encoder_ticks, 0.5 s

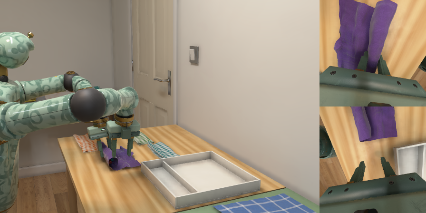R joints 127 44 -110 106 -96 88 -59, 522 -174 94, -5 17 -98, 100 0 -5, 47. L joints 116 17 -104 103 -115 84 -28, 509 7 35, 11 -10 -99, -99 0 -11, 26. Torso joints 168. Base. Camera 189 -1307 521, 39 90 -21, 92 -40 -1
3498,2546,799,3253,960,3052,1382,47,3368,2238,863,3220,745,3004,1726,26,168,0,0,2048

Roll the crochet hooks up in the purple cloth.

3525,2617,789,3442,787,2929,1580,47,3330,2196,879,3006,953,3126,1470,23,168,0,0,2048
